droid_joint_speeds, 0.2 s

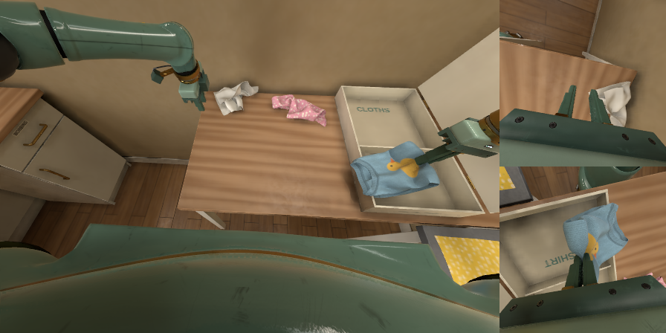R joints 90 91 -90 110 127 -93 46, 372 -442 146, -1 22 -98, 1 98 22, 4. L joints 104 32 -115 85 110 -74 -16, 580 196 111, 17 0 -98, 98 0 17, 26. Torso joints 317. Base. Head 3 64. Camera 136 3 532, 44 3 -90, 6 -100 0

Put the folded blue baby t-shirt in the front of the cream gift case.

[-0.12, 0.04, -0.08, -0.33, 0.07, 0.19, -0.52, 1.00, 0.00, 0.00, 0.00, 0.01, 0.00, 0.00, 0.01, 0.77, 0.000, 0.000, 0.000, 0.00, 0.00, 0.00]
